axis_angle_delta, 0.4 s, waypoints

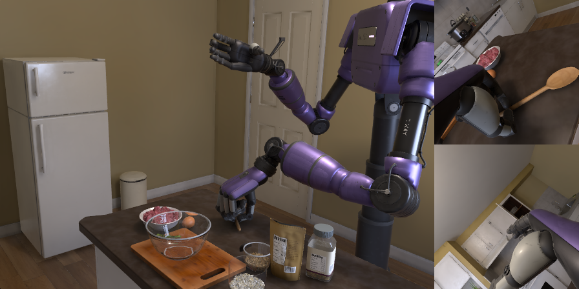R 650 -34 689, 10 98 15, 96 -13 24, 168, tips 26 -19 216, 37 182 218, 7 183 219, -22 184 213, -49 181 180. L 628 238 7, 0 0 -100, -97 -24 0, 0, tips 29 -65 196, 32 -95 197, 11 -76 124, -17 -71 111, -37 -69 100. Camera 583 1731 702, 8 -97 -25, -100 -9 2

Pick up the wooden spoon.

right position: 0.0 0.0 0.0; thumb: 0.0 0.0 0.0
left position: 0.0 0.0 2.2; rotation: 0.42 0.75 -0.51 0.1; gripper: 0.0; thumb: 0.1 -0.6 -0.3; index: 0.0 0.5 -0.2; middle: 0.0 0.0 -0.2; ring: 0.0 -0.1 -0.2; little: 0.0 0.0 -0.2
